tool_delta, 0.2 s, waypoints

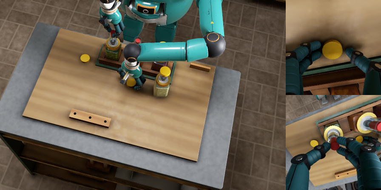R -51 1254 895, 5 100 4, 85 -3 -52, 10, tips 0 -14 146, 12 14 147, -12 14 147. L 30 1445 770, 0 100 0, -86 0 51, 49, tips 0 34 146, 12 -33 147, -12 -33 147. Base. Camera 1479, 5 90 44, 100 -6 0

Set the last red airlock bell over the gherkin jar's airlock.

R500500499500500500497t500501500i500499500m500499500 L500500501500500500489t500494500i500505500m500505500 B500500500
